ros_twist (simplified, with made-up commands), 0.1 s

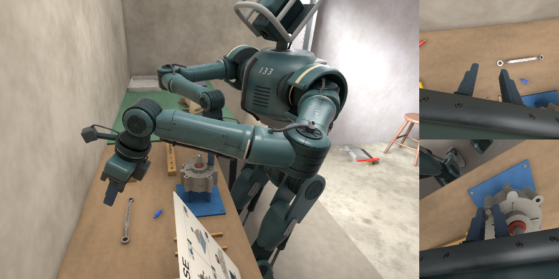R 302 62 136, -1 0 -100, 43 90 -1, 15. L 615 254 221, 35 -23 -91, -53 -85 1, 38. Base. Camera 606 782 598, -34 -83 -44, -93 37 2

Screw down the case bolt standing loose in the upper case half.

right_twist: {linear: {x: -0.001, y: 0.000, z: 0.000}, angular: {x: 0.00, y: -0.05, z: 2.02}}
right_gripper: {position: 0.015}
left_twist: {linear: {x: 0.000, y: 0.000, z: 0.000}, angular: {x: 0.00, y: 0.00, z: 0.00}}
left_gripper: {position: 0.038}
cmd_vel: {linear: {x: 0.000, y: 0.000}, angular: {z: 0.00}}
